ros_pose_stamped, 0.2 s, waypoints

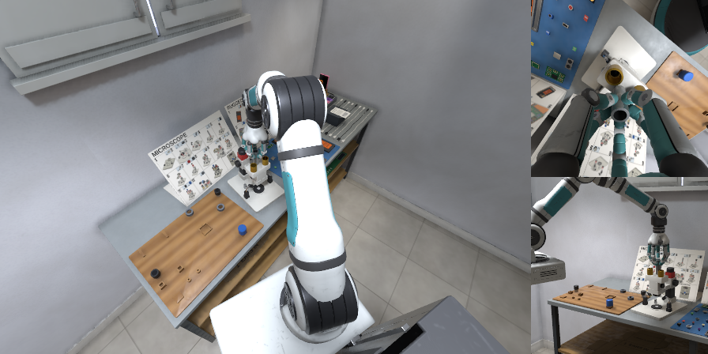R 647 -151 255, 0 1 -100, 2 100 1, 21, tips 0 -18 146, 17 -5 147, 11 15 147, -11 15 146, -17 -5 146. Base. Camera 12 148 904, 58 -31 -75, -48 -88 0
pose: {position: {x: 0.6474, y: -0.1507, z: 0.2546}, orientation: {x: 0.012, y: 1.000, z: 0.005, w: 0.002}}
gripper: {position: 0.0206}
thumb: {thumb_x: 0.0000, thumb_y: -0.0175, thumb_z: 0.1464}
index: {index_x: 0.0171, index_y: -0.0055, index_z: 0.1468}
middle: {middle_x: 0.0114, middle_y: 0.0151, middle_z: 0.1465}
ring: {ring_x: -0.0110, ring_y: 0.0149, ring_z: 0.1460}
little: {little_x: -0.0168, little_y: -0.0050, little_z: 0.1457}
base: {forward: 0.0000, left: 0.0000, turn_left: 0.000}

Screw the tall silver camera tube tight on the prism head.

pose: {position: {x: 0.6484, y: -0.1504, z: 0.2556}, orientation: {x: 0.236, y: 0.972, z: 0.006, w: -0.001}}
gripper: {position: 0.0059}
thumb: {thumb_x: 0.0000, thumb_y: -0.0035, thumb_z: 0.1384}
index: {index_x: -0.0030, index_y: 0.0010, index_z: 0.1337}
middle: {middle_x: -0.0012, middle_y: -0.0005, middle_z: 0.1345}
ring: {ring_x: 0.0005, ring_y: -0.0002, ring_z: 0.1350}
little: {little_x: 0.0002, little_y: -0.0005, little_z: 0.1357}
base: {forward: 0.0002, left: 0.0000, turn_left: 0.000}
